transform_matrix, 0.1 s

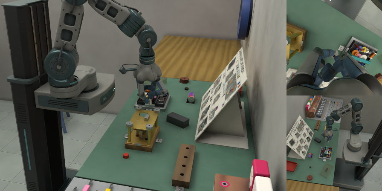R 369 -32 81, 2 11 -99, 32 94 11, 8, tips 0 -13 158, -23 0 98, 0 14 156, -21 0 124. Base. Camera 650 -1205 617, -23 89 -40, 97 26 2
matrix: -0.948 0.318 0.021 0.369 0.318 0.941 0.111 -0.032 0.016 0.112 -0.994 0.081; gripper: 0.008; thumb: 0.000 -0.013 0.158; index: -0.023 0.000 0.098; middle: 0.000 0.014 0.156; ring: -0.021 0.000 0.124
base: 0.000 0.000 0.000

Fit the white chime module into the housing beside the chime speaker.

matrix: -0.993 0.115 -0.002 0.389 0.114 0.986 0.122 0.011 0.016 0.121 -0.993 0.073; gripper: 0.000; thumb: 0.000 -0.011 0.156; middle: 0.000 0.010 0.154
